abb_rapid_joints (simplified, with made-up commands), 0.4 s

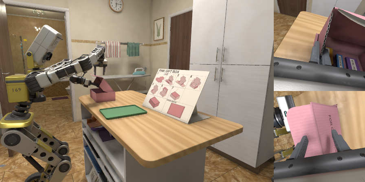R joints 110 5 -79 58 -68 94 -31, 488 57 217, -1 35 -94, 100 1 0, 62. L joints 118 41 -123 136 -156 82 114, 486 148 107, 94 3 -35, 4 -100 2, 3. Torso joints 284. Base. Camera 167 -1319 319, 43 88 -18, 90 -44 0
T_ROB_R: MoveAbsJ [110.1,4.9,-78.6,58.0,-67.9,94.2,-30.6], v10, fine, tool0;
T_ROB_R: g_MoveTo 61.6;
T_ROB_L: MoveAbsJ [117.9,40.8,-123.4,136.3,-156.4,81.8,114.4], v10, fine, tool0;
T_ROB_L: g_MoveTo 2.7;
Set_torso [283.8];
Set_base [0.0,0.0,0.0];

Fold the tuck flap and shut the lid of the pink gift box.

T_ROB_R: MoveAbsJ [106.3,5.5,-79.9,59.6,-68.4,92.5,-31.2], v100, fine, tool0;
T_ROB_R: g_MoveTo 50.9;
T_ROB_L: MoveAbsJ [118.4,41.0,-122.8,135.8,-154.8,81.1,113.9], v10, fine, tool0;
T_ROB_L: g_MoveTo 3.1;
